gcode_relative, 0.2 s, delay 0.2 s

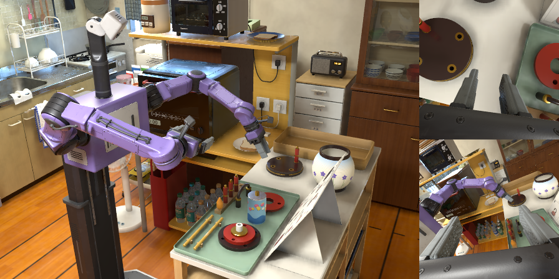R 545 -101 437, -18 97 -15, 96 14 -24, 94. L 530 459 137, 46 10 -88, 17 -99 -2, 37. Base. Camera 1275 -1157 1000, -49 77 -41, 85 53 -2

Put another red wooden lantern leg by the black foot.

T2 G91 G1 X-17.2 Y-43.5 Z-2.0 A-0.4 B0.7 C-4.8 S36.9
